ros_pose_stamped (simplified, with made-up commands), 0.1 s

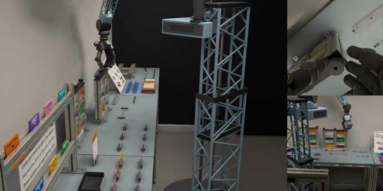R 754 197 1105, -1 0 -100, 5 -100 0, 37, tips 0 -31 176, 30 30 178, 0 29 178, -30 29 178. Base. Camera -1246 1716 1621, 70 -66 -28, -69 -73 1
pose: {position: {x: 0.7543, y: 0.1970, z: 1.1049}, orientation: {x: 1.000, y: 0.023, z: -0.004, w: 0.001}}
gripper: {position: 0.0369}
thumb: {thumb_x: 0.0000, thumb_y: -0.0308, thumb_z: 0.1755}
index: {index_x: 0.0303, index_y: 0.0295, index_z: 0.1778}
middle: {middle_x: 0.0000, middle_y: 0.0294, middle_z: 0.1782}
ring: {ring_x: -0.0303, ring_y: 0.0288, ring_z: 0.1778}
base: {forward: 0.0000, left: 0.0000, turn_left: 0.000}

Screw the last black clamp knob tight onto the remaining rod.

pose: {position: {x: 0.7547, y: 0.1974, z: 1.1051}, orientation: {x: 0.971, y: 0.239, z: -0.003, w: 0.002}}
gripper: {position: 0.0371}
thumb: {thumb_x: 0.0000, thumb_y: -0.0312, thumb_z: 0.1756}
index: {index_x: 0.0303, index_y: 0.0296, index_z: 0.1778}
middle: {middle_x: 0.0000, middle_y: 0.0300, middle_z: 0.1775}
ring: {ring_x: -0.0303, ring_y: 0.0283, ring_z: 0.1776}
